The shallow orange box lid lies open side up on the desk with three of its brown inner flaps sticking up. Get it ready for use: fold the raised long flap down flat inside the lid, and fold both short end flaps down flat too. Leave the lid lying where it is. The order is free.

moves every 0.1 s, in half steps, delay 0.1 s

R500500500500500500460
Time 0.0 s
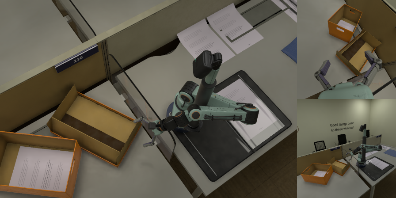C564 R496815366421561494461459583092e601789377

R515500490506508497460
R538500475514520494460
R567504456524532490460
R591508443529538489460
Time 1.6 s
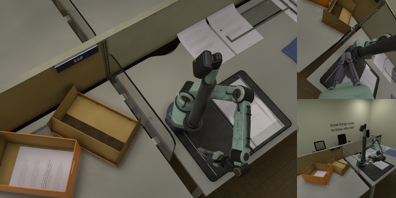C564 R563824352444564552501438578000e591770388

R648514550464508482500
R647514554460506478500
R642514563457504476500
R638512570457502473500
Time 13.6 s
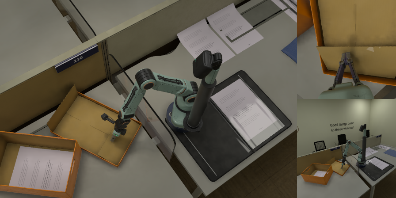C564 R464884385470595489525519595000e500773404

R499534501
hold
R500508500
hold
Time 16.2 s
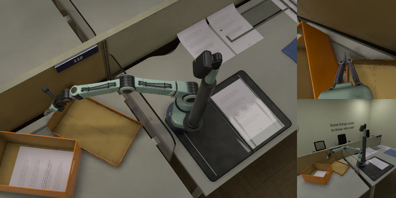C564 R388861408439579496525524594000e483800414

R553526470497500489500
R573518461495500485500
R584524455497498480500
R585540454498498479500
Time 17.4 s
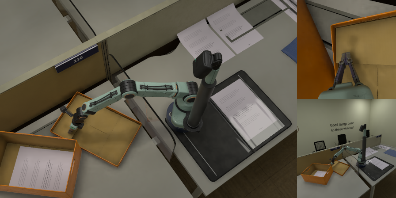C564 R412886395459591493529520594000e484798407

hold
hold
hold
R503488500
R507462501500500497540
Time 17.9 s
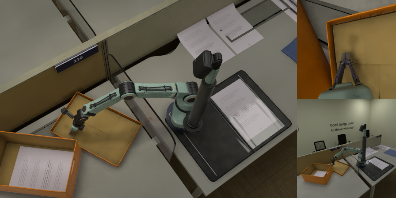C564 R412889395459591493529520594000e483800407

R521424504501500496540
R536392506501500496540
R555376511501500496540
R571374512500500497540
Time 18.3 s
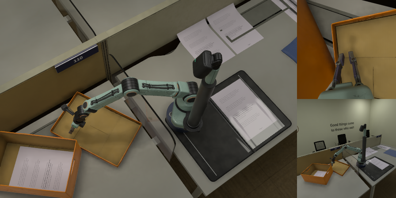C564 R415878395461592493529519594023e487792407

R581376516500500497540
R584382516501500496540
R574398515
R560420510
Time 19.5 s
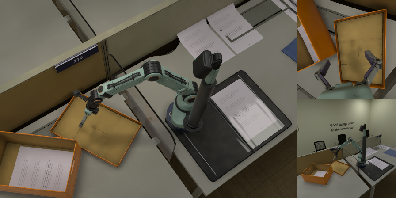C564 R434851399463593494530518594092e508765410

hold
hold
hold
hold
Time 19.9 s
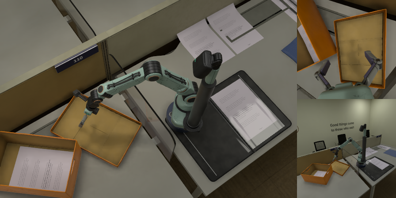C564 R434851399463593494530518594092e508765410

done
